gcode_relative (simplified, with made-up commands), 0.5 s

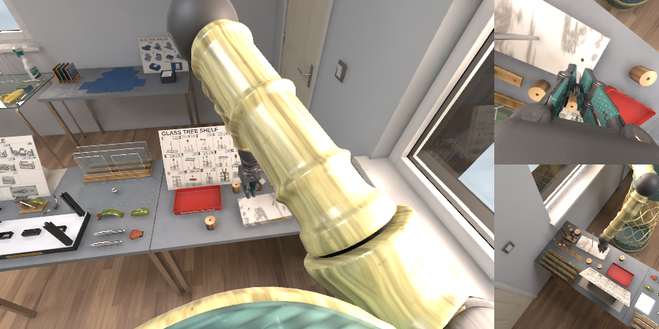R 684 -275 125, -1 1 -100, 4 100 0, 13. Base. Head -23 45. Camera 125 -31 894, 65 -27 -70, -38 -92 0

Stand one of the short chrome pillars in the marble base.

G91 G1 X-15.7 Y5.4 Z-16.2 A-0.4 B-0.5 C-6.5 S0.4
